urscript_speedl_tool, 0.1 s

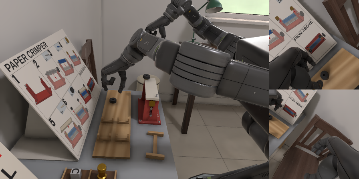R 104 235 946, 0 100 0, -100 0 1, 58, tips 15 10 124, 24 83 126, 6 83 125, -10 40 66, -21 39 60. L -62 351 695, 0 100 -1, 98 0 -20, 26, tips 15 -18 124, 15 -75 125, 6 -43 74, -10 -40 66, -22 -39 60. Base. Camera 423, 3 45 89, 100 -7 0

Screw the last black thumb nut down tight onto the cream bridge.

speedl(in_tool([0.000, 0.000, 0.000, 0.00, 0.00, 0.00]), a=5) # right
rq_move(99) # right
set_thumb([0.000, 0.000, 0.000]) # right
set_index([0.000, 0.000, 0.000]) # right
set_middle([0.000, 0.000, 0.000]) # right
set_ring([0.000, 0.000, 0.000]) # right
set_little([0.000, 0.000, 0.000]) # right
speedl(in_tool([0.000, 0.000, 0.000, 0.00, 0.00, 0.00]), a=5) # left
rq_move(186) # left
set_thumb([0.000, 0.000, 0.000]) # left
set_index([0.000, 0.000, 0.000]) # left
set_middle([0.000, 0.000, 0.000]) # left
set_ring([0.000, 0.000, 0.000]) # left
set_little([0.000, 0.000, 0.000]) # left
set_base([0.000, 0.000, 0.00])
